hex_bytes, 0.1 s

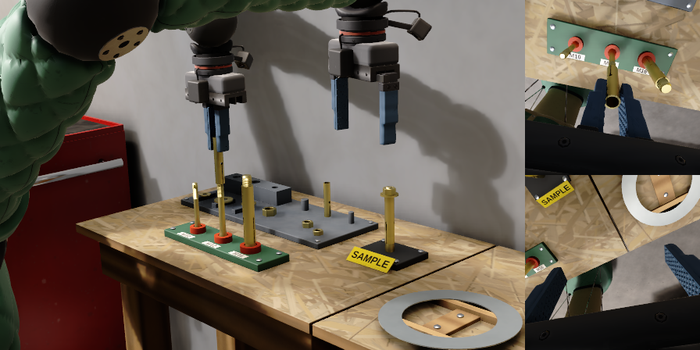R 130 257 1199, 0 100 0, 44 0 -90, 110. L -91 328 1458, 0 100 0, 64 0 -76, 15. Camera 506, -1 26 97, 100 5 0

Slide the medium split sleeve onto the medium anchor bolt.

7F98007FC8008008000007F98028AF800800800FFF
